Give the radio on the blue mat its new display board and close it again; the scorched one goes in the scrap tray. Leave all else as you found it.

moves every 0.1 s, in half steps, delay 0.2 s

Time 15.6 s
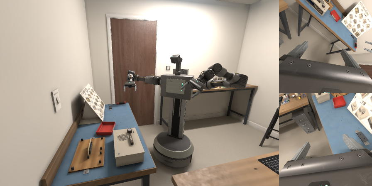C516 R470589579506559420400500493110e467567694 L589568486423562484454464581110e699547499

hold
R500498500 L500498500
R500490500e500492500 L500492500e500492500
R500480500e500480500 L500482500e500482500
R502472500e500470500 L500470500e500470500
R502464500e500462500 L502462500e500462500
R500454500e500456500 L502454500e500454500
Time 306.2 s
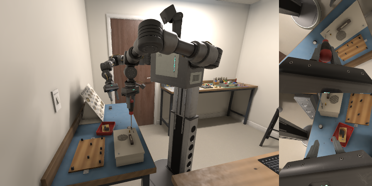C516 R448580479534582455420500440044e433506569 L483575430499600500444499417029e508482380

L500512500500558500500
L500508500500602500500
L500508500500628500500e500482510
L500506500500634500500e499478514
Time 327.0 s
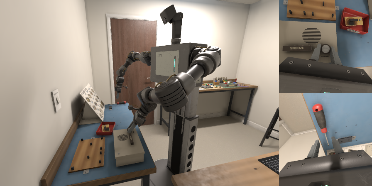C516 R431611589481598495525500403040e477495615 L479612422443582499498500600030e527535360

L500516498
L502520498
L502526498
hold
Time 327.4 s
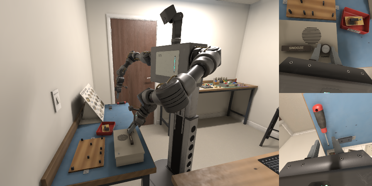C516 R431611589481598495525500403040e477495615 L479613422442581499498500600030e528536360

L500526498
hold
hold
L500518498
L500510498
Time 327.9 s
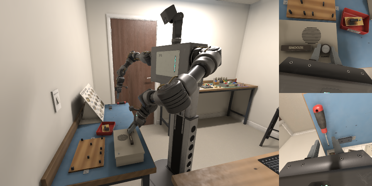C516 R431611589480598495525500403040e477495615 L479613422441581499498500600030e528537360

L500504498
L500498498
L500496498
L500494498
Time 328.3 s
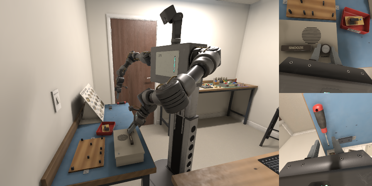C516 R431612589481598495525500403040e478496615 L479613422442582499498500600030e527536360

hold
hold
hold
L500498500500500500517
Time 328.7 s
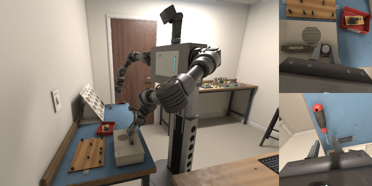C516 R431611589481598495525500403040e478495615 L479613422443582499498500600030e527536360

L500500500
hold
hold
hold
hold
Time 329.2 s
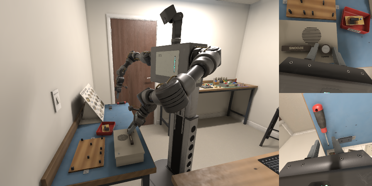C516 R431611589481598495525500403040e477495615 L479613422443582499498500600047e527536360

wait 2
R502486500 L502484500
R504468500 L502464500
R506438500 L510432502e461444510
R510418502 L518408503e439400523
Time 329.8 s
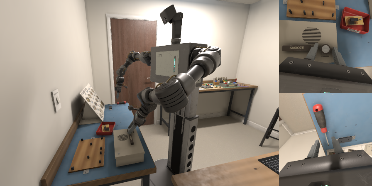C516 R431609589481598495525500403040e479494616 L479610422443582499498500600047e526534361

R510412502 L526396501500500500500e424348537
R510420502 L528400499e430324553
R506434502 L526416497e445336556
R504448502 L522434497e468380547
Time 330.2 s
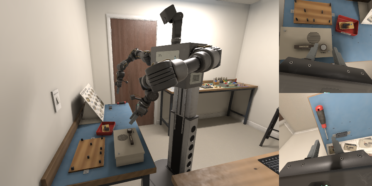C516 R433593589480598495525500403040e488487619 L484591423442582500499499600047e514509367

R502464500 L516454497e485422531
R502478498 L510472498e493446522
R502488496 L504486498e495470514
hold
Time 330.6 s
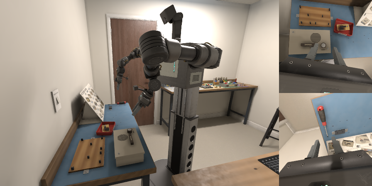C516 R433585590481598495525500403040e492484620 L487581423443582499498500600047e510490374

hold
hold
hold
R500500500
hold
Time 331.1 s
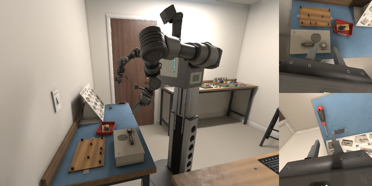C516 R433584589481598495525500403040e492483620 L487580423443582499498500600047e509489374

hold
hold
hold
hold
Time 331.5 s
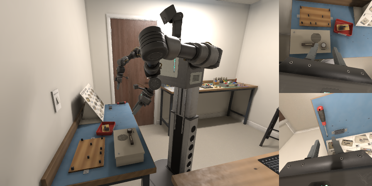C516 R433584590481598495525500403040e492484620 L487580422443582499498500600047e510489374

hold
hold
hold
hold
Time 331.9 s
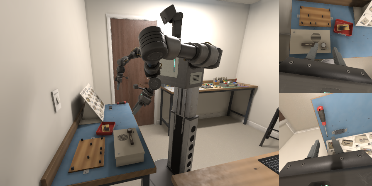C516 R433584590481598495525500403040e492484620 L487580423443582499498500600047e510489374

hold
hold
hold
hold
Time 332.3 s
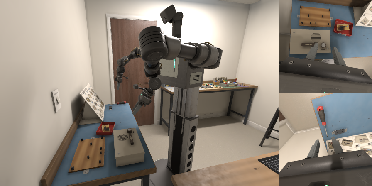C516 R433584590481598495525500403040e492484620 L487580422443582499498500600047e510489374

done
